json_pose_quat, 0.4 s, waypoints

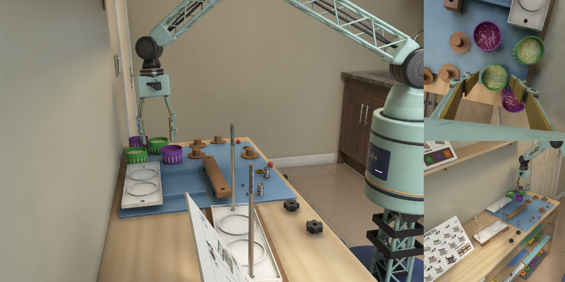R 950 -216 70, -1 9 -100, 100 8 -1, 96. Camera 957 1107 486, -16 -93 -32, -98 17 -3
{"arm": {"position": [0.950, -0.216, 0.070], "rotation": [0.035, -0.679, -0.733, -0.029], "gripper": 0.096}}

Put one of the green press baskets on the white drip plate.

{"arm": {"position": [0.950, -0.216, 0.058], "rotation": [0.033, -0.679, -0.733, -0.029]}}
